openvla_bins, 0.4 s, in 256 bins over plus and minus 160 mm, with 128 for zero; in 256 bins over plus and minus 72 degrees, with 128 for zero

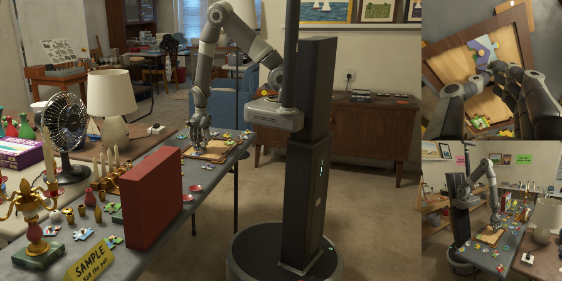R -52 19 1936, -1 94 35, -70 -26 67, 8, tips 0 -16 175, 30 13 178, 0 15 178, -30 13 178. Base. Camera 722, -2 -94 -34

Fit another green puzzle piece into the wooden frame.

128 134 130 128 128 128 0 128 128 128 128 128 128 128 128 128 128 128 128 128 128 128
